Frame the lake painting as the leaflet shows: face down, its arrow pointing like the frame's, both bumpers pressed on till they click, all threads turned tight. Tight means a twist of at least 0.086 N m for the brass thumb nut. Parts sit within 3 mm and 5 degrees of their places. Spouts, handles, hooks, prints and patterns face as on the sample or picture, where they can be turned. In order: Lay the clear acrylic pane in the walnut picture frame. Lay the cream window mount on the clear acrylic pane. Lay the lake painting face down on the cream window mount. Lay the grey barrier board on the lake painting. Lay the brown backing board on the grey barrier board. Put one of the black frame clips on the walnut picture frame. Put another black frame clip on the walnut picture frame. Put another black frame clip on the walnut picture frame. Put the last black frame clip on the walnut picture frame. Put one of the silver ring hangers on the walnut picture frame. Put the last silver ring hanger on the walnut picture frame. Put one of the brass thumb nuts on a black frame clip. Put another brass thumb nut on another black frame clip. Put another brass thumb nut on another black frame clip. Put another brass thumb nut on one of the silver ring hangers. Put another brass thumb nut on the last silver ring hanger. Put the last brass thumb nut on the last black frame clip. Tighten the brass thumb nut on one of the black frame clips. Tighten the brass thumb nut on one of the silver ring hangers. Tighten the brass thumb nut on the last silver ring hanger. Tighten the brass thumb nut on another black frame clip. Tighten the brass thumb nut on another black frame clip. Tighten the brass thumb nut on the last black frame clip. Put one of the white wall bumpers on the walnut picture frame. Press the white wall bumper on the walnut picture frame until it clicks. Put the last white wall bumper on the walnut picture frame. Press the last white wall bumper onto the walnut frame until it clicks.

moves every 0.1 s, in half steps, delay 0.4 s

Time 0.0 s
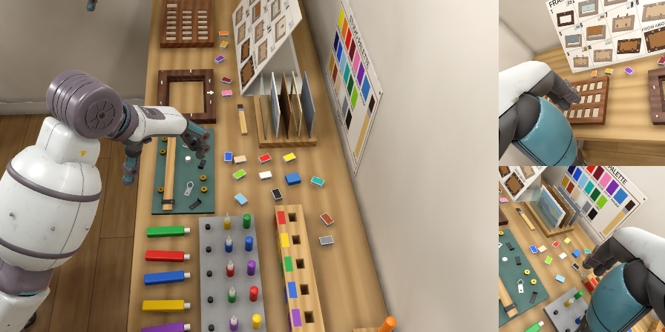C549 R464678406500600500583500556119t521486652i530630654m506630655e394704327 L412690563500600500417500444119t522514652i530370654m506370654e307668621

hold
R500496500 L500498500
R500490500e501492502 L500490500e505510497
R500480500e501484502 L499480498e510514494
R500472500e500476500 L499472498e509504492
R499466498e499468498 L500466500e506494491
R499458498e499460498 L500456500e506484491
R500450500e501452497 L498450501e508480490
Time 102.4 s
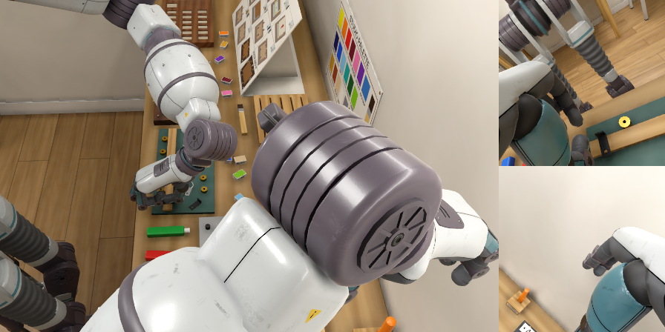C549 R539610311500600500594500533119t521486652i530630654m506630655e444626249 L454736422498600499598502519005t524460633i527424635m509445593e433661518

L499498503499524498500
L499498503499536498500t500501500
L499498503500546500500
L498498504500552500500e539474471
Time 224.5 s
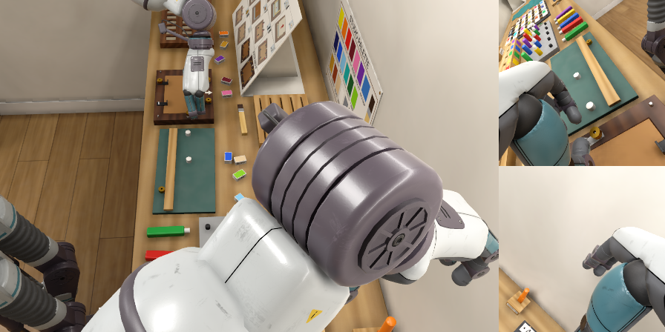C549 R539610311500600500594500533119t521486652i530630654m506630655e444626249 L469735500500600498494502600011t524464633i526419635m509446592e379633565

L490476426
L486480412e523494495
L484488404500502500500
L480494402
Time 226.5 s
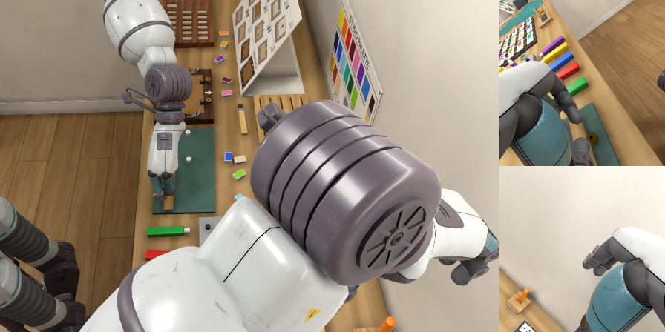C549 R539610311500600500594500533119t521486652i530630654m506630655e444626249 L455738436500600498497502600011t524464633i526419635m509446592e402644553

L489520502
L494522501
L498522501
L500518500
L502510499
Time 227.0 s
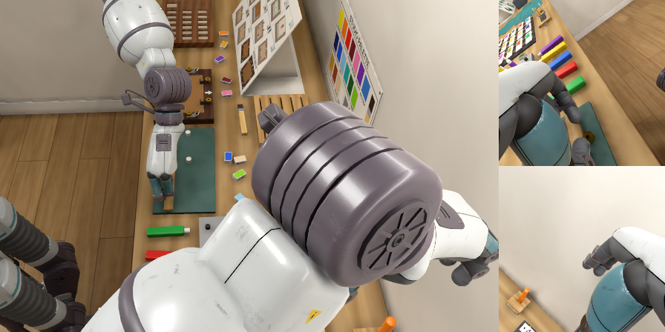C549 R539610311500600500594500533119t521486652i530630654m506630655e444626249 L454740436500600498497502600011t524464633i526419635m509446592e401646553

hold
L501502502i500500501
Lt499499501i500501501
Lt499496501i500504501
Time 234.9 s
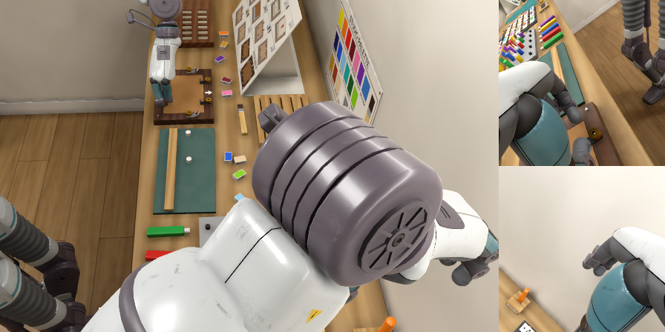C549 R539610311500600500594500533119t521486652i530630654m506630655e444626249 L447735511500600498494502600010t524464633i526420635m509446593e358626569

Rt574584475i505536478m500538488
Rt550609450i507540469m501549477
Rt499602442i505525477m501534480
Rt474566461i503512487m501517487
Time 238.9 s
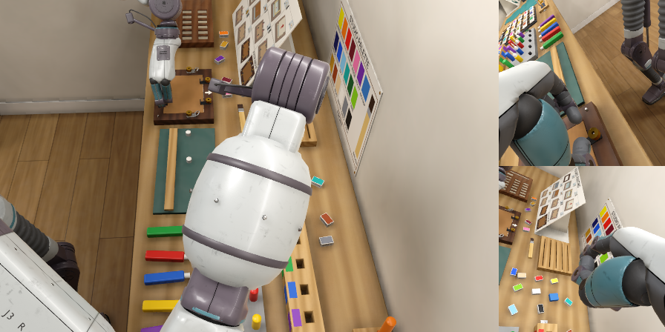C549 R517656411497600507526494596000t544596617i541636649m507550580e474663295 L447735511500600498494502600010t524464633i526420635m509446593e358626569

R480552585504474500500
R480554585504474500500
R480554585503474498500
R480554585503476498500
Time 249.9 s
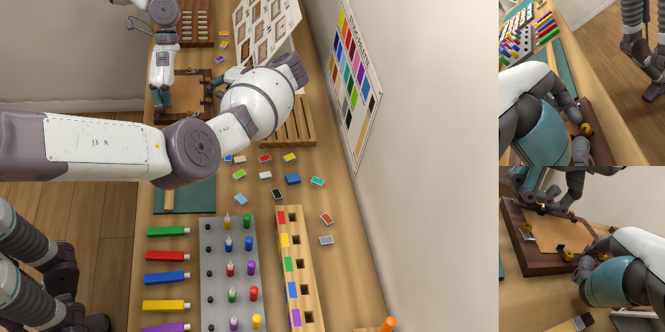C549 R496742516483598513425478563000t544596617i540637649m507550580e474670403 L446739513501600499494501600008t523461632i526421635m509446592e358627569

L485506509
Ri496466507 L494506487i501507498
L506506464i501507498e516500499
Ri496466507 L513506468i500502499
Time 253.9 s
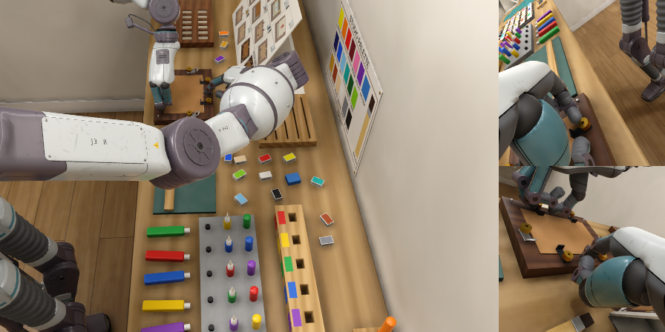C549 R496742516483598513425478563000t544596617i540636650m507550580e474670403 L445740513500600499494501600010t524463633i526419636m509446592e358627569

L496506486i501507497
L507506463i501507497
L515504467i500502499
L518502487i499499501e516498499
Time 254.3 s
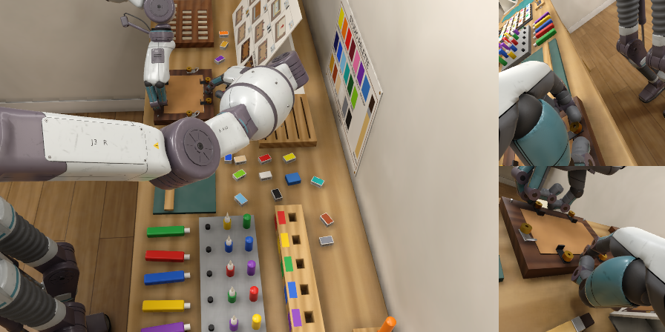C549 R496741516483598513425478563000t544596617i540636650m507550580e473670403 L441739514500600499494501600012t524463633i525416637m509446592e355626569

L518502498i500498501
Ri496467506 L520502502
L521504499t498496499i500499500
Ri496468506 L522502501
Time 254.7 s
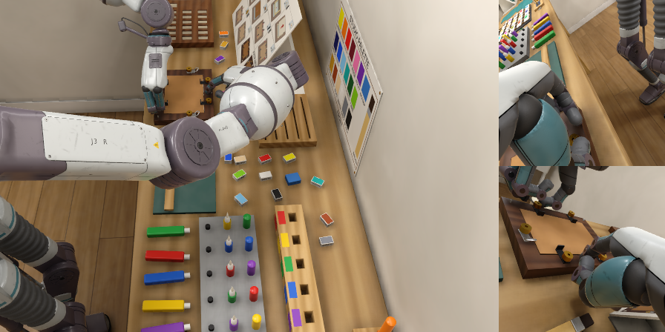C549 R496741516483598513425478563000t544596617i540636650m507550580e473669404 L442740508500600499494501600010t525465634i526423634m509446592e357627569

L516502518t498495498
L508502535
Ri496468507 L497504533t500498499
L489504516t501501500
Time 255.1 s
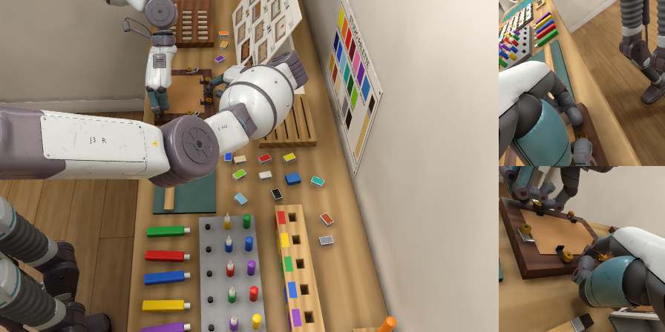C549 R496741516483598513425478563000t544596617i540635650m507550580e473669404 L445740508500600499494501600012t525466634i526421635m509446592e360627569

L484504508500500500500t501502501
L478504506
L479506511
L485506509i501505499
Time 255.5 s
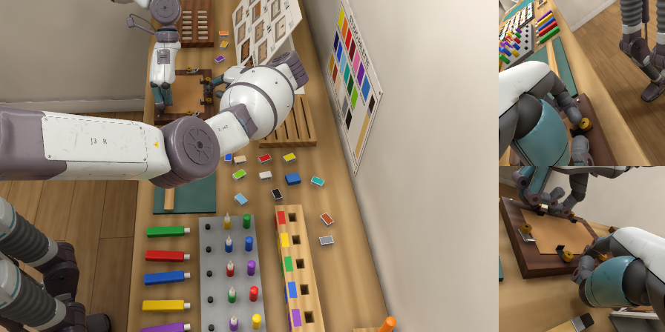C549 R496741516483598513425478563000t544596617i540636650m507550580e473669404 L445739513500600498494502600008t523461632i526419636m509446592e358627569

L494508487i501507498
L506508464i501507498
Ri496467506 L513504468i500502499
L518502487i500499501
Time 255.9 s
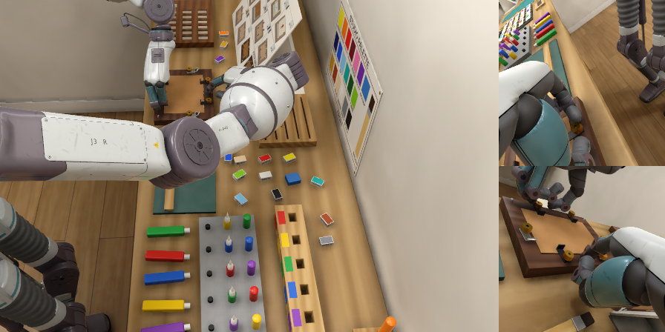C549 R496742516483598513425478563000t544596617i540637649m507550580e473669404 L441739514500600499494501600011t524463633i525416636m509446592e355626569

L518502498
L519502500i500498501
L522504501t497496499
Ri496469506 L521504504
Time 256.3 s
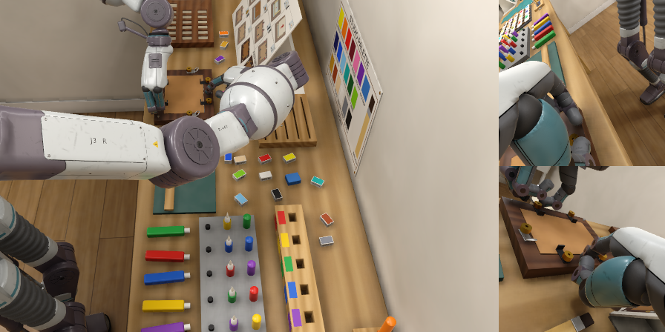C549 R496742516483598514425478563000t544596617i540636650m507550580e473669404 L442740508500600499494501600010t525464634i526423635m509446592e357627569

L516504518t497495498
Ri496469506 L508502535
L497502533t500499499
L488504515t501501501
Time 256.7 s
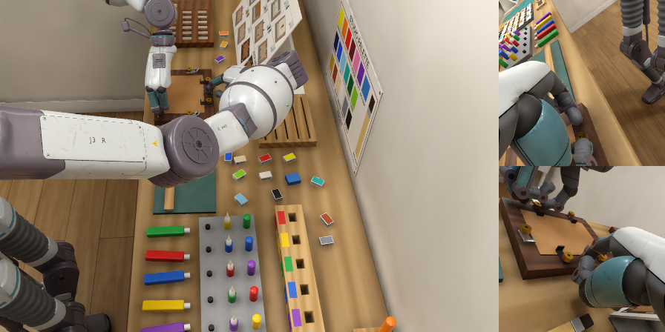C549 R496741516483598513425478563000t544596617i540635650m507550580e473669404 L445740508500600499494501600012t525465634i526421636m509446592e359628569

L483506506
Ri497469507 L479506508i500503499
L481504512
L487504510i500506498
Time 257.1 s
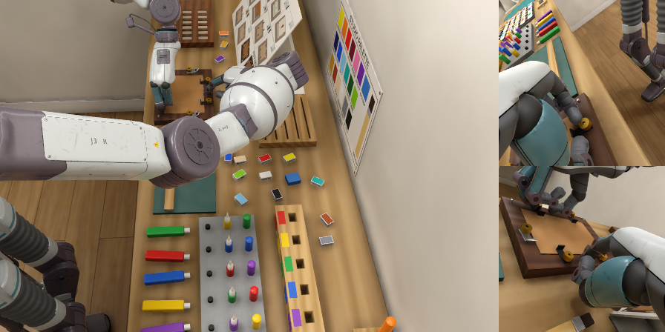C549 R496741516483598513425478563000t544596617i540636650m507550580e473669404 L445739513500600498494502600009t523461632i526419636m509446592e358627569

Ri497468507 L497506488i501507497
L506504464i501507497e514500501
L515502467i500502499
L518502487i500499501
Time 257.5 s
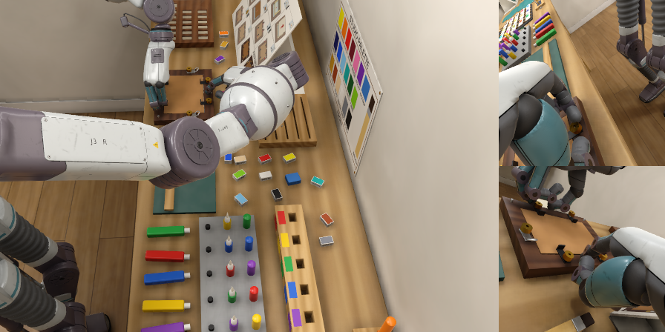C549 R496742516483598513425478563000t544596617i540637649m507550580e473669404 L441739513500600499494501600011t524463634i525416637m509446592e354626569

Ri496468507 L518502498t499499499
L522504501i500498501
Ri496468506 L522504501t498496498
L519504500t498496498
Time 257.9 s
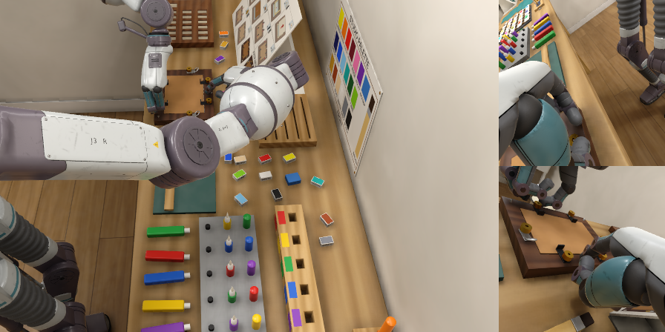C549 R496742516483598513425478563000t544596617i540637649m507550580e473669404 L442740508500600499494501600010t526464634i526423634m509446592e357627569

L507504507t498495498
L494502518t498495499
L493502516t499496499
Lt500499500
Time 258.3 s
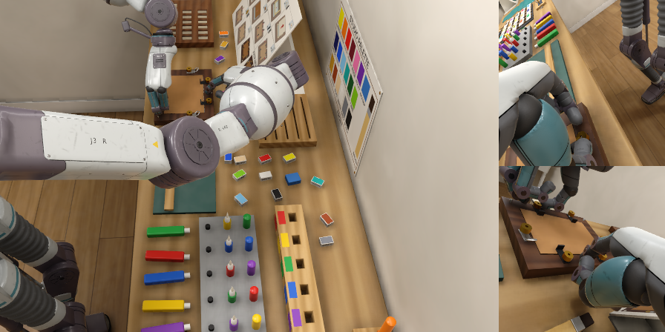C549 R496742516483598513425478563000t544596617i540636650m507550580e473669404 L445740508500600499494501600011t525465634i526421635m509446592e360627569

Lt501502501
hold
L505504504
L511504514
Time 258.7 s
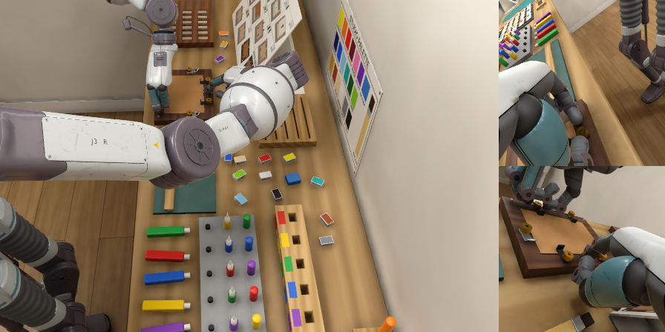C549 R496742516483598513425478563000t544596617i540636649m507550580e473669403 L444739510500600499494501600007t523460632i526421635m509446592e358627569

Ri497468507 L517504520
L508504516
L494504509
L484504508
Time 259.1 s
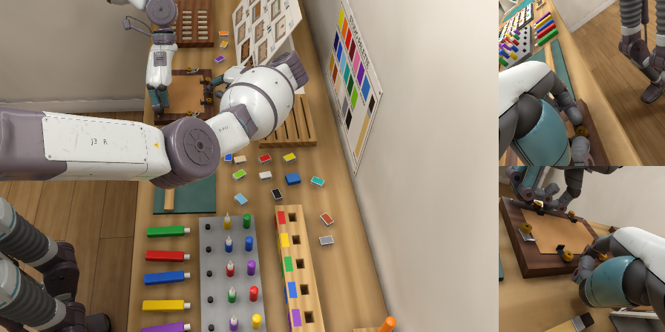C549 R496742516483598513425478563000t544596617i540636649m507550580e473669404 L444740511500600499494501600009t524462633i526421635m509446592e358627569

Ri496467507 L479504508i500503499
L479506511
L483506510i500505498
L494506487i501507498
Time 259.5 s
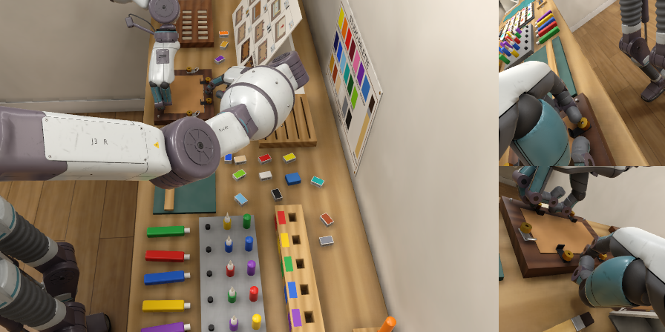C549 R496742516483598513425478563000t544596617i541637649m507550580e473669403 L445739513500600499494501600010t524462633i526418636m509446592e357627569

L506506464i501508498
Ri496466507 L512506467i500503499
L515504486i500499500
L518502498
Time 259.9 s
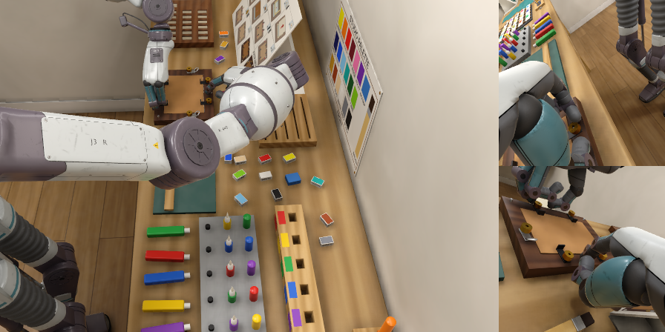C549 R496742516483598513425478563000t544596617i540637649m507550580e473669403 L441739513500600499494501600011t524463633i525417636m509446592e355626569

L522502501t499497499i500498501
L521504499
L520504502t498495498
L514504519
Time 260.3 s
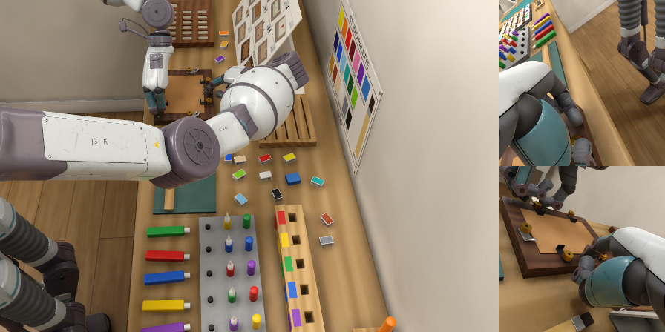C549 R496742516483598513425478563000t544596617i540636650m507550580e473669404 L442740508500600499494501600011t525466634i526422635m509446592e357627569

L506504536
Ri496467507 L496504531t500499500
L488502515t501501501
L484504508
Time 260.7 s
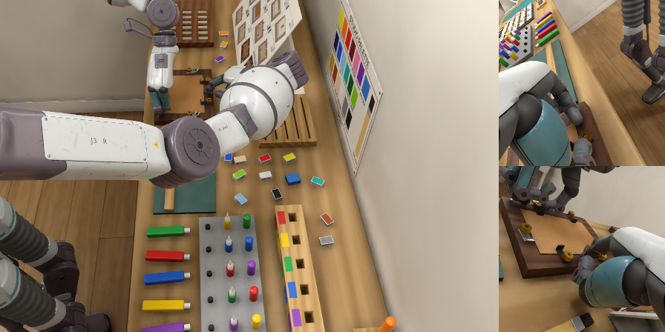C549 R496742516483598513425478563000t544596617i540636650m507550580e473669404 L446740509500600499494501600010t524464633i526421635m509446592e360628569

L481506507
L481506512t500501500i500504499
L486504511
L494504487i501506498
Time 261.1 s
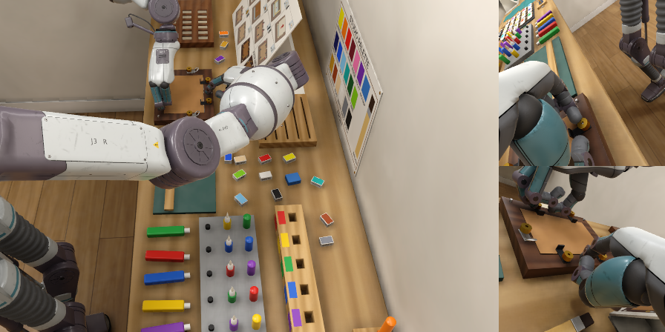C549 R496742516483598513425478563000t544596617i540636650m507550580e473669403 L445739513500600499494501600009t524462633i526418636m509446592e357627569

L506506464i501507497e514500501
Ri496467506 L515504467i500502499
Ri496467506 L518502487i500499500
L518502498
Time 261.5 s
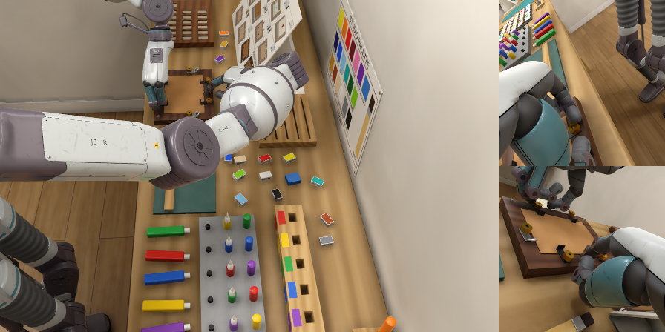C549 R496741516483598513425478563000t544596617i540636650m507550580e473669403 L441739513500600499494501600010t524463633i525418637m509446592e355626569

L520502502
L524502501t496497499
L524502504t496496498
Ri496469506 L520502521t495495498
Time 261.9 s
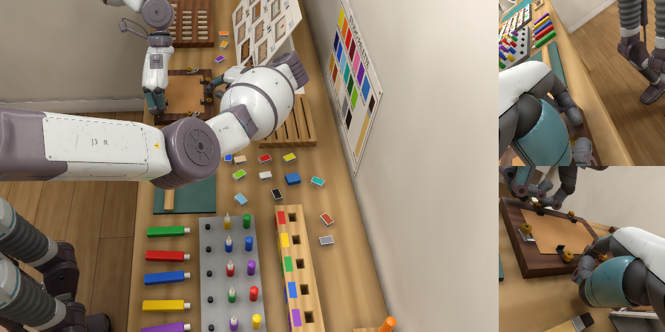C549 R496741516483598513425478563000t544596617i540635650m507550580e474670403 L442740508500600499494501600011t527465634i526422635m509446592e358627569

L510504536
L497504533t500499500
Ri497469506 L486504516t502501500
L483504506t502501501i500501500
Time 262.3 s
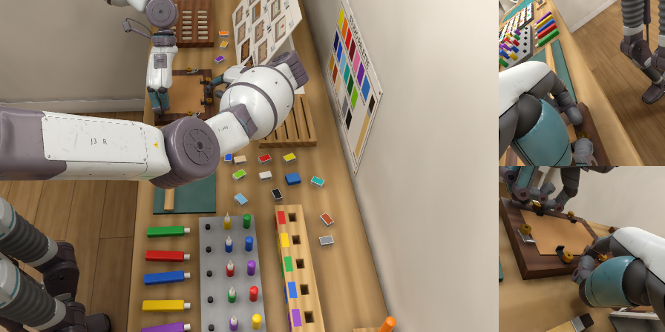C549 R496741516483598513425478563000t544596617i540635650m507550580e474670403 L446740509500600499494501600010t524464633i526421635m509446592e360628569

L479506508i500503500
L480506513
L483508510i501506499
L494508487
